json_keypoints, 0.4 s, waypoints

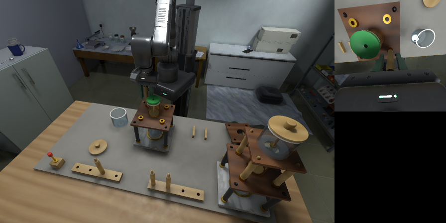R 418 127 230, 0 0 -100, 39 -92 0, 34. Base. Camera 837 521 655, -62 -41 -67, -57 82 2
{"arm": {"points": [417.9, 126.8, 349.6, 407.3, 151.8, 229.6, 428.3, 101.6, 229.7]}, "base": [0.0, 0.0, 0.000]}

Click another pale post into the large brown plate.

{"arm": {"points": [430.0, 141.7, 440.3, 419.5, 166.9, 320.3, 440.5, 116.7, 320.3]}, "base": [-0.1, 0.1, 0.000]}
